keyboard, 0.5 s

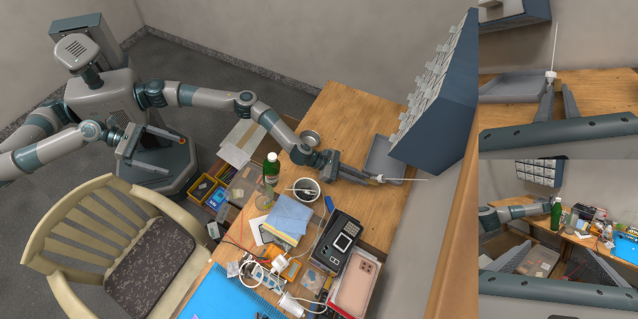R -294 700 450, 90 42 -14, -15 0 -99, 128. L 414 859 403, 91 26 -33, -34 0 -94, 19. Camera 884, -6 86 51, 100 7 0

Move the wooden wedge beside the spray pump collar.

L> s6 e2 x19
